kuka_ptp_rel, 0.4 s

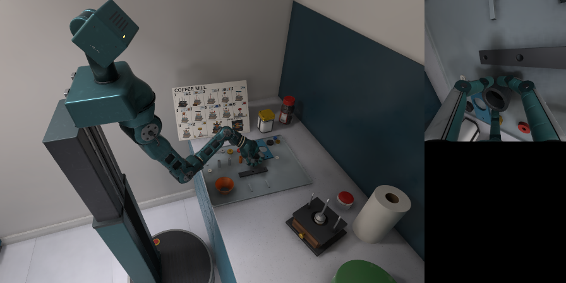R joints -30 14 94 -52 -69 -109, 559 144 33, 44 -3 -90, -74 55 -39, 52, tips 0 -12 152, 11 6 153, -68 39 153. Torso joints 755. Base. Camera 191 -666 991, 13 72 -68, 98 -21 -4

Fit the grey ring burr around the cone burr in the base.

PTP_REL {A1 -0.02, A2 -0.11, A3 -0.19, A4 -0.10, A5 0.18, A6 0.30}
GRIP(51.9)
SET_middle({middle_x 2.0, middle_y -0.9, middle_z 0.0})
